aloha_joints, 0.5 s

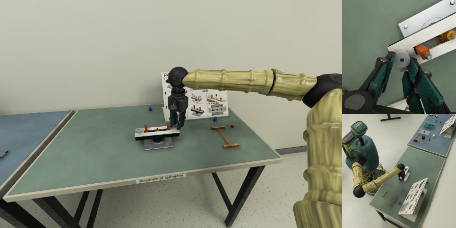R joints 117 49 75 113 108 89 -70, 664 -189 90, 0 0 -100, 75 66 0, 26. Torso joints 467. Head -14 32. Camera 137 -23 488, 82 -21 -53, -24 -97 0
[2.035, 0.858, 1.313, 1.970, 1.882, 1.551, -1.228, 0.23, 0.467, -0.247, 0.556]

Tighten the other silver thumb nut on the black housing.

[2.090, 0.867, 1.256, 1.997, 1.904, 1.524, -0.567, 0.18, 0.466, -0.246, 0.556]
